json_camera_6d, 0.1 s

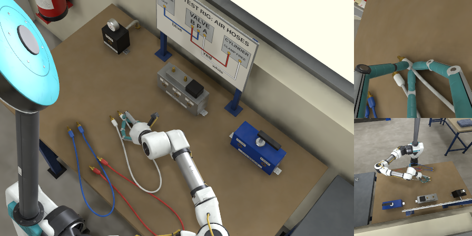R -196 12 1725, -43 -27 86, 34 83 44, 8, tips 0 -16 200, 8 1 199, -8 1 199. Base. Camera 1556, 3 -46 -89
{"arm": {"position": [-0.196, 0.012, 1.725], "rotation": [0.834, -0.481, 0.269, 0.339, 0.833, 0.438], "gripper": 0.008, "thumb": [0.000, -0.016, 0.200], "index": [0.008, 0.001, 0.199], "middle": [-0.008, 0.001, 0.199]}, "base": [0.000, 0.000, 0.000]}

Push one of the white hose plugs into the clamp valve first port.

{"arm": {"position": [-0.196, 0.010, 1.720], "rotation": [0.834, -0.481, 0.271, 0.342, 0.835, 0.431], "gripper": 0.000, "thumb": [0.000, -0.006, 0.197], "index": [-0.002, -0.001, 0.196], "middle": [0.002, -0.002, 0.196]}, "base": [0.000, 0.000, 0.000]}
